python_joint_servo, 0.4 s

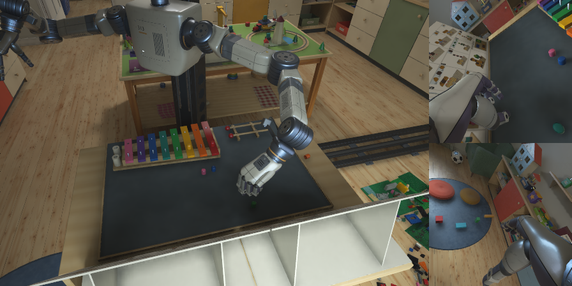R joints 69 62 -38 113 -113 96 -142, 536 -321 252, 0 0 -100, 100 0 0, 96, tips 15 -12 123, 21 106 124, 4 106 125, -13 107 122, -28 104 102. L joints 45 82 -48 64 122 -66 -65, 496 614 68, 4 -3 -100, -82 58 -5, 14, tips 15 -27 124, 15 -67 126, 6 -44 74, -10 -40 66, -21 -39 59. Torso joints 597. Base. Camera 1007 771 720, -66 -36 -66, -48 88 0
right.servo_j([1.196, 1.076, -0.672, 1.966, -1.980, 1.673, -2.479])
right.gripper.move(0.096)
right.move_thumb(0.015, -0.012, 0.123)
right.move_index(0.021, 0.106, 0.124)
right.move_middle(0.004, 0.106, 0.125)
right.move_ring(-0.013, 0.107, 0.122)
right.move_little(-0.028, 0.104, 0.102)
left.servo_j([0.783, 1.438, -0.830, 1.110, 2.128, -1.143, -1.140])
left.gripper.move(0.014)
left.move_thumb(0.015, -0.027, 0.124)
left.move_index(0.015, -0.067, 0.126)
left.move_middle(0.006, -0.044, 0.074)
left.move_ring(-0.010, -0.040, 0.066)
left.move_little(-0.021, -0.039, 0.059)
torso.move(0.597)
base.move(0.000, 0.000, 0.000)

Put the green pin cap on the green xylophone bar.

right.servo_j([1.195, 1.077, -0.672, 1.967, -1.980, 1.673, -2.480])
left.servo_j([0.796, 1.366, -0.824, 0.974, 2.090, -1.153, -1.181])
left.move_thumb(0.016, -0.027, 0.124)
left.move_ring(-0.010, -0.040, 0.065)
